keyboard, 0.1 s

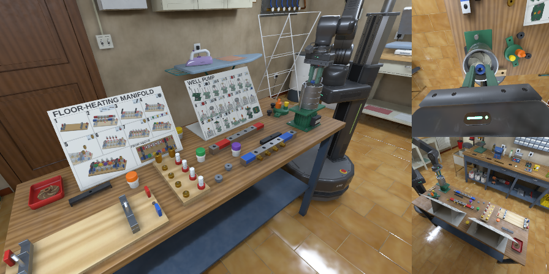R 501 279 932, 0 100 0, -58 0 82, 23. Base. Camera 1297, -2 52 85, 100 4 0

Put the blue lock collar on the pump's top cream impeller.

> f4 x22
